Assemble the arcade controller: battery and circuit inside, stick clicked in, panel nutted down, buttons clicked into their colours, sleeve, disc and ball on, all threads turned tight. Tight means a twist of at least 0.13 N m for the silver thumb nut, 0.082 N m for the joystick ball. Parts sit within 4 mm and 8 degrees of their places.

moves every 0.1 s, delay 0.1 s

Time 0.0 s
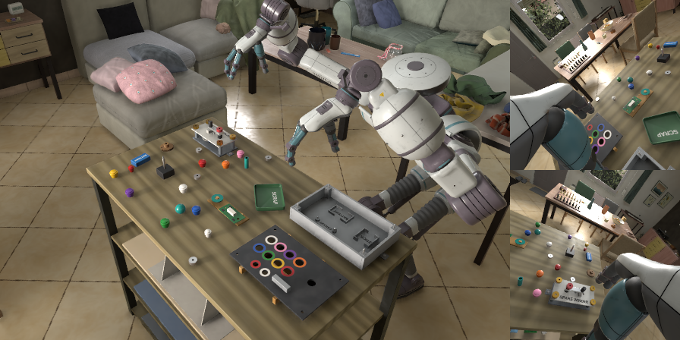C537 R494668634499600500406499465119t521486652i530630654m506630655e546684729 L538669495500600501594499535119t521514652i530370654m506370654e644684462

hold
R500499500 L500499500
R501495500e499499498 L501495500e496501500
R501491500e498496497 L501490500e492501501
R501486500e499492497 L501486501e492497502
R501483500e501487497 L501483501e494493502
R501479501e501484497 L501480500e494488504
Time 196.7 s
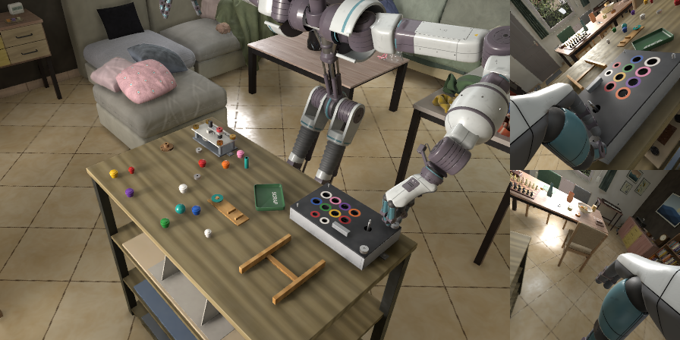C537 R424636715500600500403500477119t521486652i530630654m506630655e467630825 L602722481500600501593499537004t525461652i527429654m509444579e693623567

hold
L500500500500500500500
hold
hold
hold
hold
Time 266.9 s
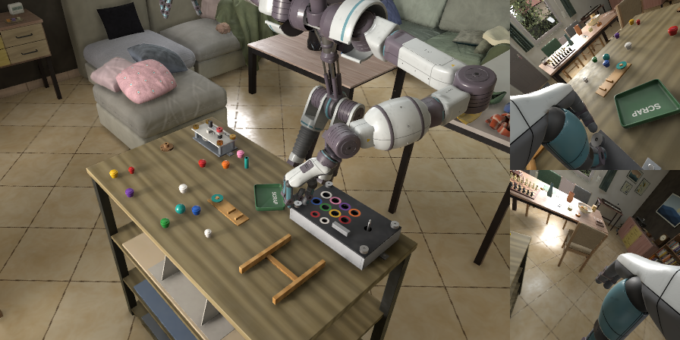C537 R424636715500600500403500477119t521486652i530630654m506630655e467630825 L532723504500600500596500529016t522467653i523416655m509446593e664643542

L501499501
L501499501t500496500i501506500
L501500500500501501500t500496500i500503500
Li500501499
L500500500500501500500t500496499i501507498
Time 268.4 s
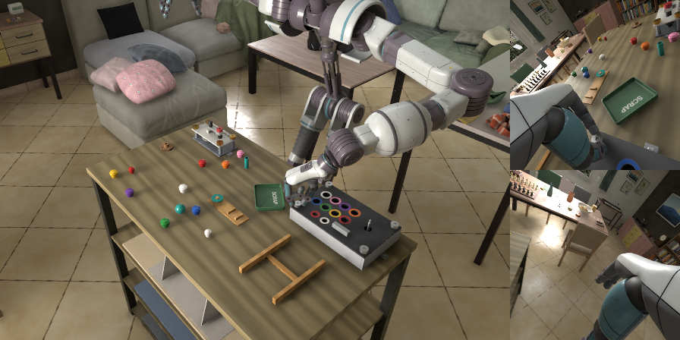C537 R424636715500600500403500477119t521486652i530630654m506630655e467630825 L532722504499600500600501491005t526460652i524423655m509446582e660646541

L500500501500519500500i505530488m500499497
L500500501500519499500
L501500501500519499500t496475491m500498498e486507493
L501500502500518499500
L501499500500512500500
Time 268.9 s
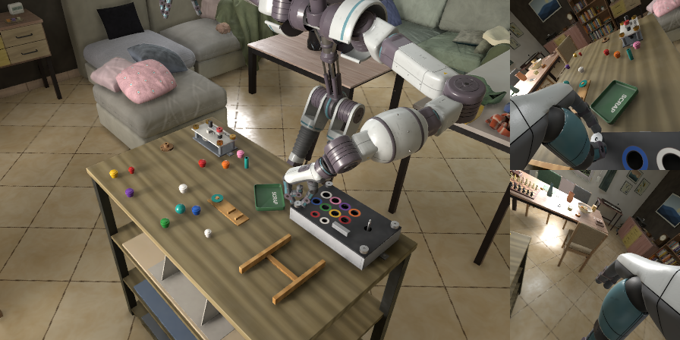C537 R424636715500600500403500477119t521486652i530630654m506630655e467630825 L533722505500600500592500461004t524460652i530426655m509444579e655650538

hold
Lt500475491i499525489
hold
hold
L500500499500500500500
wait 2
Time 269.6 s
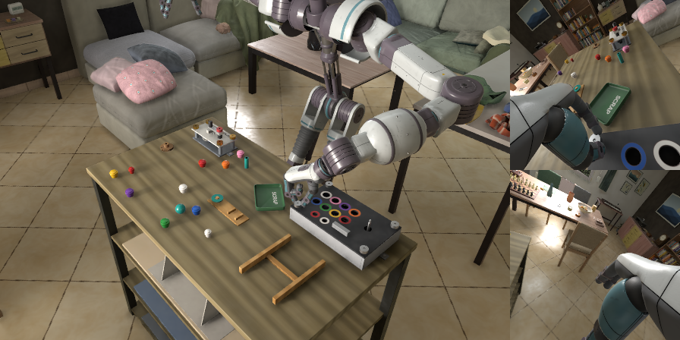C537 R424636715500600500403500477119t521486652i530630654m506630655e467630825 L533722505499600501590501457004t523459652i530427655m509444578e654651538

Lt501475490
L500500500
hold
Lt502475491i499526489
hold
hold
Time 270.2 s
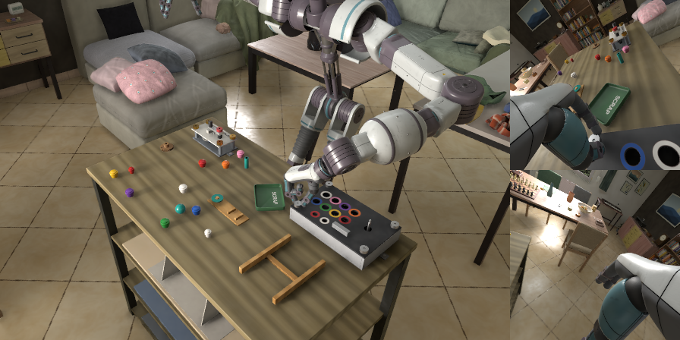C537 R424636715500600500403500477119t521486652i530630654m506630655e467630825 L533722505499600501590501457004t522459652i527427654m509444578e654650538

hold
Lt505474491i503525489
hold
L499500497t502487496i500513495
L498500496t498500500i498501500
L499499496t498501500i498500500
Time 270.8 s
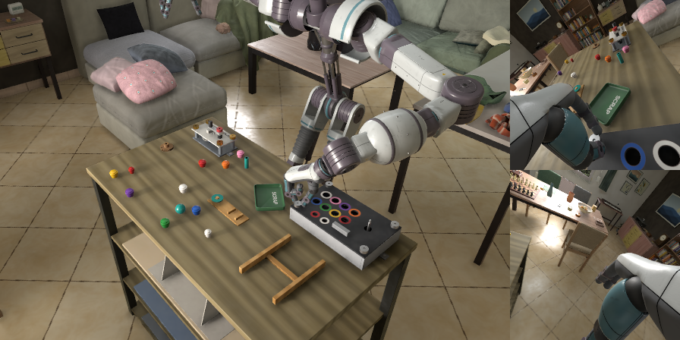C537 R424636715500600500403500477119t521486652i530630654m506630655e467630825 L533722505500600501590501457004t524460652i528426655m509444578e654651538

Li499500500
L499500496t499500499i499500499
Lt499501499i499500499
Lt498504499i498497499m500500501
Lt498507500i498493499m500501506
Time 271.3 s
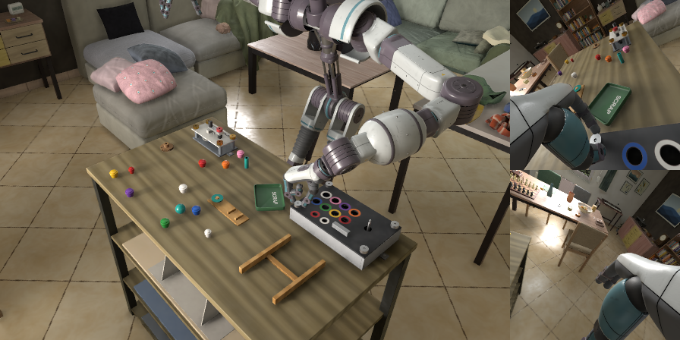C537 R424636715500600500403500477119t521486652i530630654m506630655e467630825 L533722504500600501590501456009t523463652i527422655m509444578e653651538

Lt498508501i497492500m500500507
Lt499503501i496493500m500500507
Li498498501m500500507
Li499501500m500501506
Lt500499500m500501505
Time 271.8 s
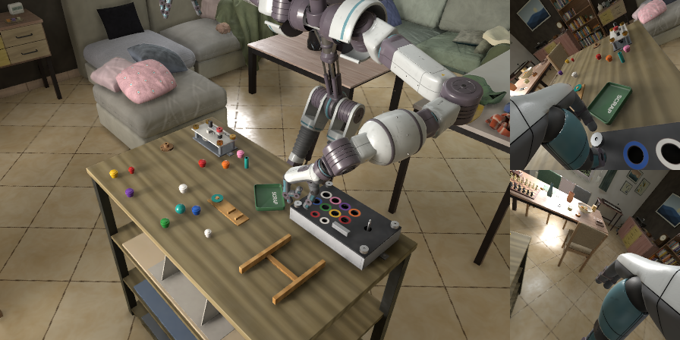C537 R424636715500600500403500477119t521486652i530630654m506630655e467630825 L532722504499600501590501457019t521469653i522414655m509445589e653651538

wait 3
Lm499500501
hold
L500499500m500500501
hold
hold
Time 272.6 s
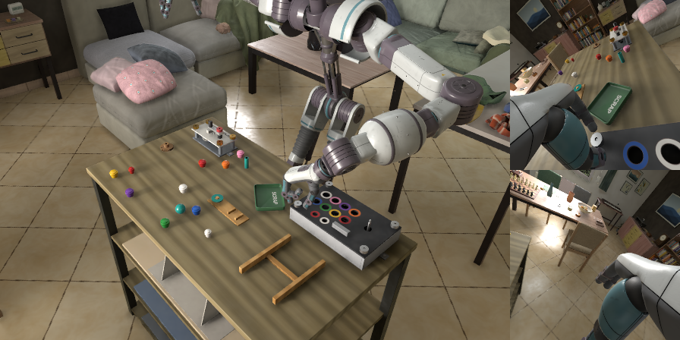C537 R424636715500600500403500477119t521486652i530630654m506630655e467630825 L532722504499600501590501457017t521468653i523415655m509446593e653651538

hold
L500501501499500499500t500499500i500501500
L499502501t500496500i500504500
L499502501
L500501500500501500500t500496500i500504500
Lt500497500i500505500
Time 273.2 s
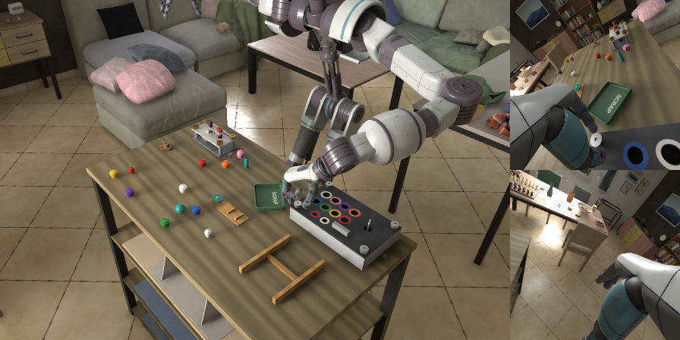C537 R424636715500600500403500477119t521486652i530630654m506630655e467630825 L532723504500600500590500457012t521465653i523418655m509446593e653651537

L500500500t500497500i501505500
L500500500500501500500t500497500i500499500
L500500500500503500500t501495499i501506498m500500499
L500500500500507500500t502484496i503517495m500500496
L500500500500510500500t503475491i505528490
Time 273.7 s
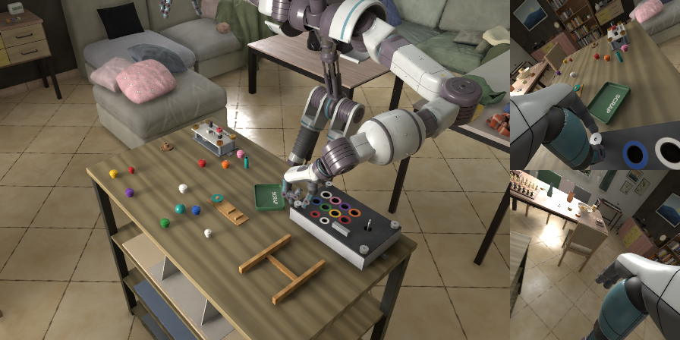C537 R424636715500600500403500477119t521486652i530630654m506630655e467630825 L532723504500600500589500453009t522462653i523421655m509446593e652652537

L500500500500513499500t503472490i505529489m500500496
L500500500500515499500t501477492i503523492m500500496
L499500499500517499500t500484495i502517495m500500496
L499500499501517500500t500481494i503520494m500500496
L499500499501513500500t500478493i504523492m500500496
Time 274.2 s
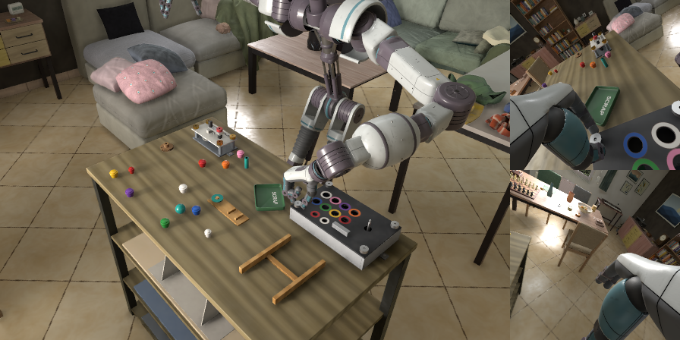C537 R424636715500600500403500477119t521486652i530630654m506630655e467630825 L532723504501600500575500433007t524461653i524422655m509446586e645656535

L500500500500508500500t499475491i504526490m500500496
L500500500500506499500t499473490i505529489m500500496
L500500500500506499500m500500497
L500500500500506499500m500499497
L500500500500507500500
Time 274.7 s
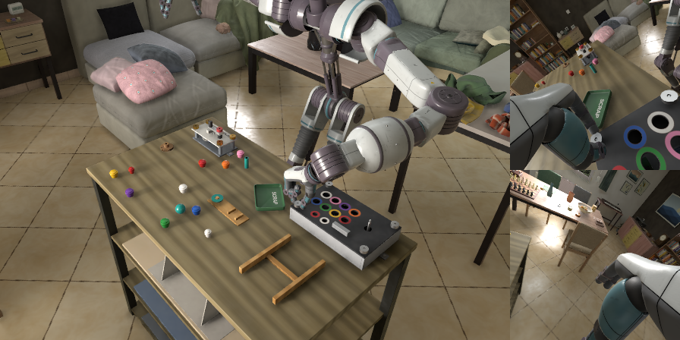C537 R424636715500600500403500477119t521486652i530630654m506630655e467630825 L532722504501600501565500424006t525460653i524423655m509445580e642658534

L500501500500510500500
L500501500500514500500
L500500500500512499500
L500500500500509499500e491499497
L501501500500507500500t496474490i504529488
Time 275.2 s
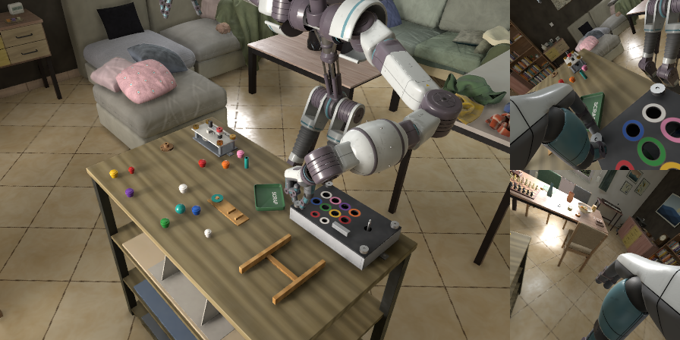C537 R424636715500600500403500477119t521486652i530630654m506630655e467630825 L532722504501600501551500414006t526460652i524423655m509444579e637659533

L501501500500507500500
L501501500500506500500
L500500500500506499500
Lt494474490
hold
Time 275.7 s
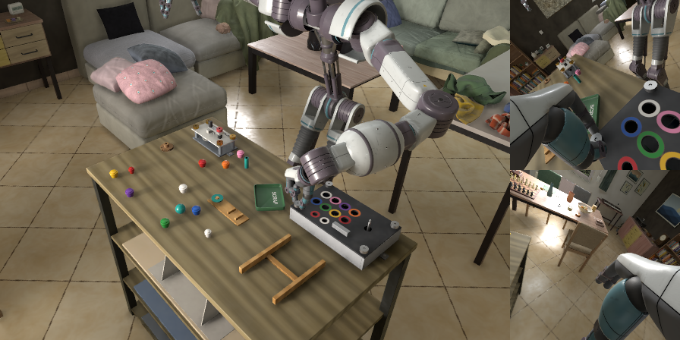C537 R424636715500600500403500477119t521486652i530630654m506630655e467630825 L532722504501600501542500409006t527460652i523423655m509444578e634659532

hold
hold
Lt496487496i503515495
L501501500500500500500t501500500i500501500
Lt500501500i500499500
hold
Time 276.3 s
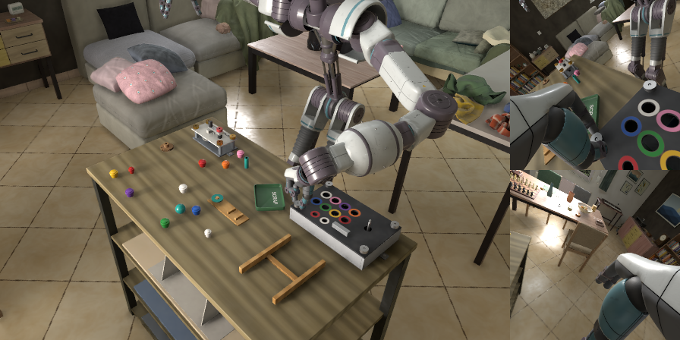C537 R424636715500600500403500477119t521486652i530630654m506630655e467630825 L532723504501600501543500410008t528461653i523421655m509444579e634659532

Lt499501500i500500499
L500500500t499501500
Lt499505500i500496500m500500501
Lt496507500i499495500m500501507
Lt495506500m500502509
L500495500t496503501m500502509
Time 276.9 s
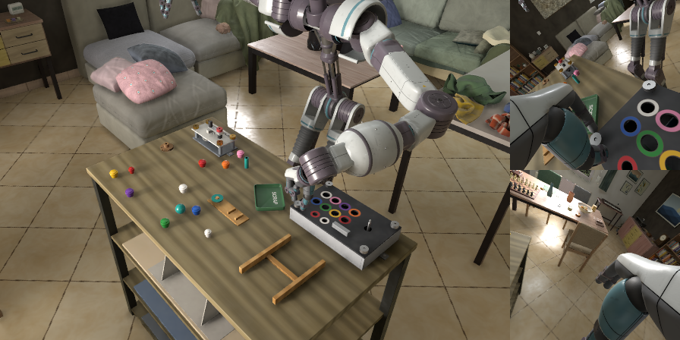C537 R424636715500600500403500477119t521486652i530630654m506630655e467630825 L532723504501600501542500409017t525468653i523415655m509446584e634659532

L501486500t497500501m500500506
L509478497500497500500i500501500m499498504
L522476493500490500500m500500503
L535479489500485500500m500500503
L542486488500482501500m500500502
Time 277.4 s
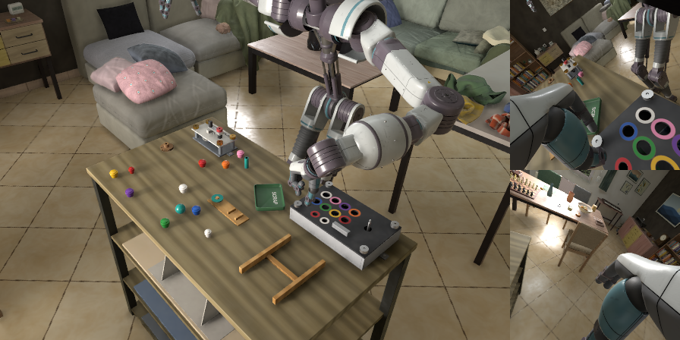C537 R423636715500600500403500477119t521486652i530630654m506630655e467630825 L540713502501600500552499415017t522468654i523415655m509446592e643654534

L543492487500481501500
L541494487500480500500
L538496487500480500500
L537497488500480500500
L537498488500481501500
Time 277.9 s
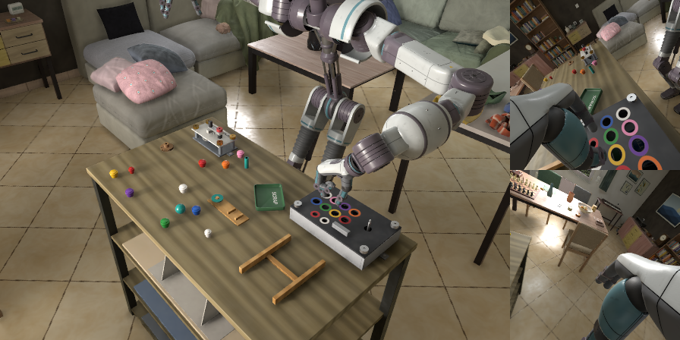C537 R424636715500600500403500477119t521486652i530630654m506630655e467630825 L560711495501600500578499437017t522468654i523416655m509446593e663642542

L537498489500481501500
L537499489500481500500
L536499488500480500500
L536500488500480500500
L537501488500481500500e523476521
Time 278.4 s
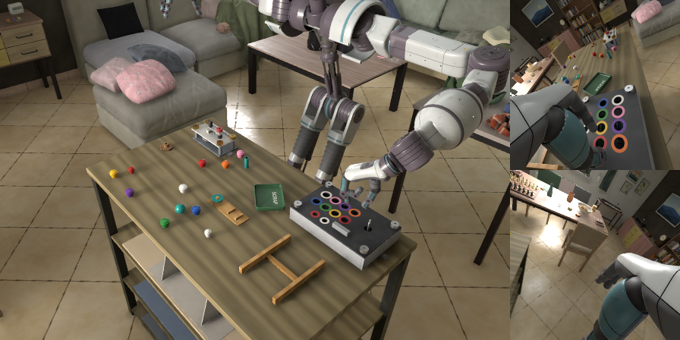C537 R424636715500600500403500477119t521486652i530630654m506630655e467630825 L578710488501600501594499467017t522468654i523416655m509446593e677628551

L539502488499481500500
L541502487499481501500
L542508488500481500500
L541510487500482500500
L533514489500486500500
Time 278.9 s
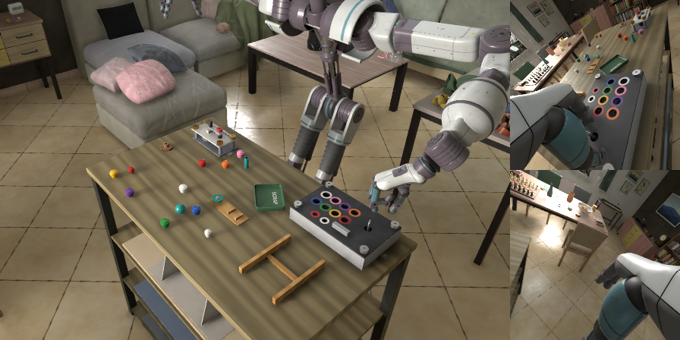C537 R424636715500600500403500477119t521486652i530630654m506630655e467630825 L598712482501600501600499499017t522468654i523416655m509446593e686618561

L521517492499491500500
L509515496
L502508499
L500502500500500500500
hold
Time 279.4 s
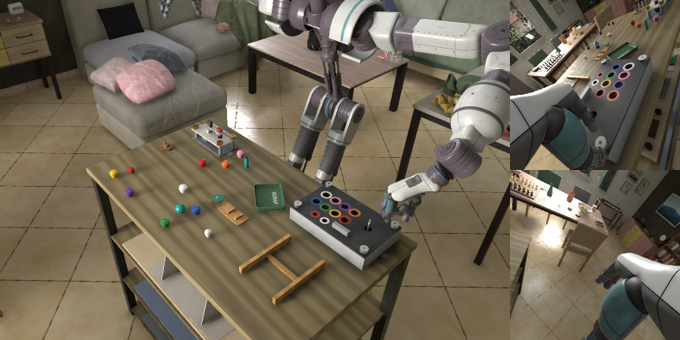C537 R424636715500600500403500477119t521486652i530630654m506630655e467630825 L603718480501600500600499507017t522468654i523416655m509446593e687617562

hold
L499504500
L499509500
L499512500
L500511500
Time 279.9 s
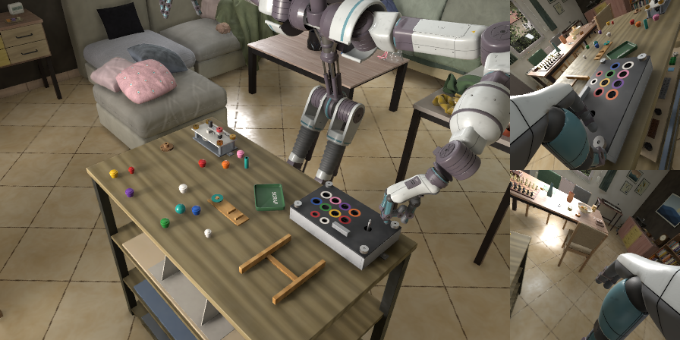C537 R424636715500600500403500477119t521486652i530630654m506630655e467630825 L603720480501600500600499507017t522468654i523416655m509446593e687618561

L500507500
hold
hold
L500500500500500501500t500497500i500502500
Lt500494499i501505500
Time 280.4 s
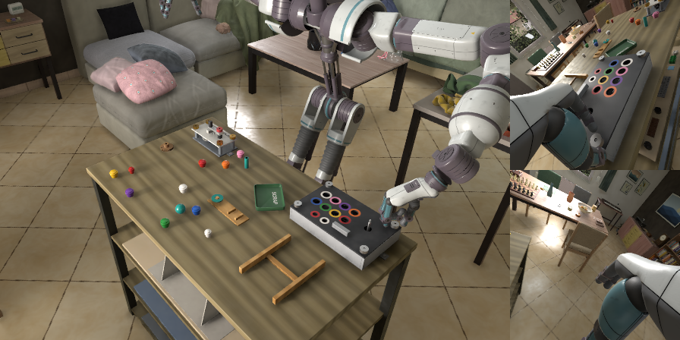C537 R424636715500600500403500477119t521486652i530630654m506630655e467630825 L603722480500600500600500507016t522467654i523416655m509446593e687618560

Lt500494500
L500500499500501500500t500495500i501505500
Lt499501500i500505500
Li500505500
L499500500500501500500t500493498i500505498
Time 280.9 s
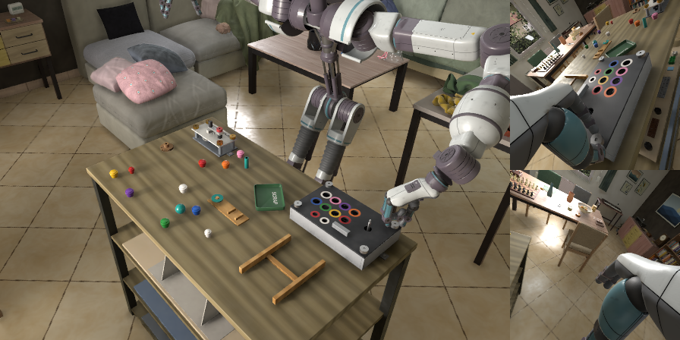C537 R424636715500600500403500477119t521486652i530630654m506630655e467630825 L603722479500600500600500506010t521464654i523422655m509446593e686619560

L500500500500503500500t502480495i503516495m500500497
L500500500500506500500t503470490i505525490m500501496
L500500500500510500500t503469489i505527489
L500500500500514500500i505529488m500500496
L499500501500517500500i504529488m500500496
